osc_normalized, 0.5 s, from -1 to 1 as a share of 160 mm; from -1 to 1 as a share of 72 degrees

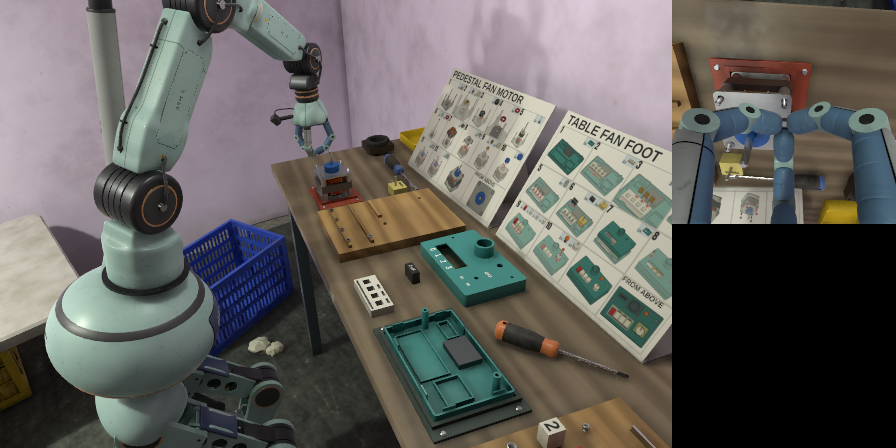R 372 312 118, 0 0 -100, 46 89 0, 6, tips 0 -10 133, 10 6 133, -9 5 133. Base. Camera 107 -934 633, 20 84 -50, 95 -29 -9

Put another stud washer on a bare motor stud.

[0.009, -0.002, -0.153, 0.000, 0.000, 0.000, 1.00, 0.000, 0.000, 0.000, 0.000, 0.000, 0.000, 0.000, 0.000, 0.000, 0.000, 0.000, 0.000]
